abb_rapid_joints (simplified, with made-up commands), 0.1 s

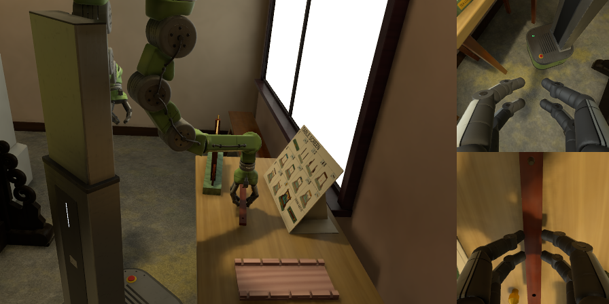R joints 17 -23 43 61 151 96 5, 388 -292 44, 0 -1 -100, -63 78 -1, 21, tips 18 -18 146, 18 19 147, -18 19 146, -18 -18 146. L joints 51 17 34 33 130 149 49, 352 464 158, -17 -49 -85, -94 34 0, 24, tips 19 20 146, 18 -20 147, -18 -20 146, -18 20 147. Torso joints 847. Base. Camera -624 -1000 842, 71 56 -43, 65 -75 8
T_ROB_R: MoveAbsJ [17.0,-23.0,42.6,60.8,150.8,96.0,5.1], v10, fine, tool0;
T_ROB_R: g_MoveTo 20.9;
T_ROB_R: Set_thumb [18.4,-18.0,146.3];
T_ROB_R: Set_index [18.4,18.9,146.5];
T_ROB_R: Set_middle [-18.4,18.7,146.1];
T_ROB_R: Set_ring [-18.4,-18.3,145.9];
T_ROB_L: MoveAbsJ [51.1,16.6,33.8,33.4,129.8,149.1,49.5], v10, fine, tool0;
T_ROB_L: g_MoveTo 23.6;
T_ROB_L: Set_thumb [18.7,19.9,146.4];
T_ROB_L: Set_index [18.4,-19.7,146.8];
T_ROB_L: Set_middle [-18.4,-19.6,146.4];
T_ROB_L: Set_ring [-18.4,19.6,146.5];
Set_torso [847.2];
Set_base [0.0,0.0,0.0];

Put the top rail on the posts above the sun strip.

T_ROB_R: MoveAbsJ [14.7,-28.6,51.9,64.2,146.4,105.6,2.6], v400, fine, tool0;
T_ROB_R: g_MoveTo 5.9;
T_ROB_R: Set_thumb [18.4,-1.0,138.9];
T_ROB_R: Set_index [18.4,-7.4,134.8];
T_ROB_R: Set_middle [-18.4,-6.3,135.5];
T_ROB_R: Set_ring [-18.4,4.9,135.5];
T_ROB_L: MoveAbsJ [51.1,16.7,33.6,33.5,129.9,149.0,49.5], v10, fine, tool0;
T_ROB_L: g_MoveTo 23.7;
T_ROB_L: Set_thumb [19.0,19.3,146.8];
T_ROB_L: Set_index [18.4,-19.8,146.7];
T_ROB_L: Set_middle [-18.4,-19.3,146.2];
T_ROB_L: Set_ring [-18.4,19.9,146.6];
Set_base [0.1,0.1,0.0];
